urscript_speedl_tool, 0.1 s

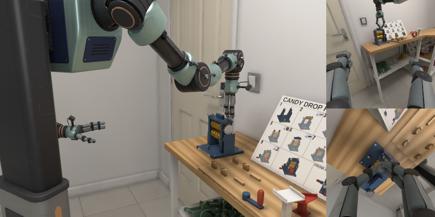R 288 302 1165, 1 100 0, -40 0 -92, 11, tips 0 -15 145, 12 14 147, -12 14 147. L -315 408 1244, 100 2 -9, -10 19 -98, 126, tips 0 75 145, 12 -74 147, -12 -74 147. Base. Camera 1339, 0 23 97, 100 2 0

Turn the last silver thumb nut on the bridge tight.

speedl(in_tool([-0.001, 0.000, -0.043, 0.01, 0.02, -0.15]), a=5) # right
rq_move(227) # right
set_thumb([0.000, 0.000, 0.000]) # right
set_index([0.000, 0.000, 0.000]) # right
set_middle([0.000, 0.000, 0.000]) # right
speedl(in_tool([0.000, 0.000, 0.000, 0.00, 0.00, 0.00]), a=5) # left
rq_move(0) # left
set_thumb([0.000, 0.000, 0.000]) # left
set_index([0.000, 0.000, 0.000]) # left
set_middle([0.000, 0.000, 0.000]) # left
set_base([0.000, 0.000, 0.00])
